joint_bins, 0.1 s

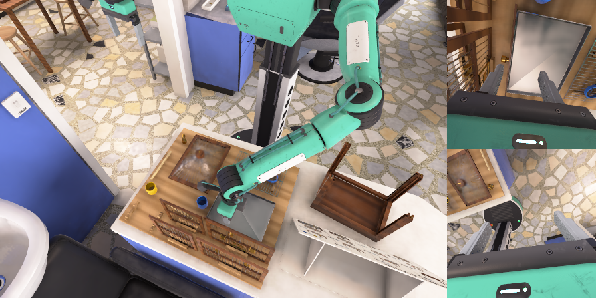R joints 105 70 -92 120 -80 98 -129, 475 -349 468, 0 0 -100, 0 -100 0, 110. L joints 77 25 -107 63 89 -64 -43, 702 206 122, 0 0 -100, -99 -12 0, 62. Torso joints 885. Base. Camera 981 373 930, -49 -33 -81, -54 84 -2

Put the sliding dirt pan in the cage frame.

128 128 128 128 128 128 128 255 123 125 129 121 127 131 125 143 128 128 128 128
